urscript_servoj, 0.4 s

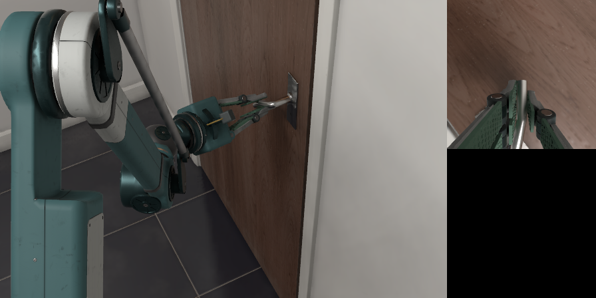R joints -14 46 156 -67 46 -62, 1004 36 968, 83 -47 -29, 52 52 67, 16. Torso joints 192. Camera -19 -280 2034, 61 25 -75, 32 -95 -5
servoj([-0.2433, 0.7945, 2.7280, -1.1618, 0.8009, -1.0835])
rq_move(230)
set_torso([0.192])

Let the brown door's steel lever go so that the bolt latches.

servoj([-0.2423, 0.7992, 2.7247, -1.1676, 0.8216, -1.1025])
rq_move(255)
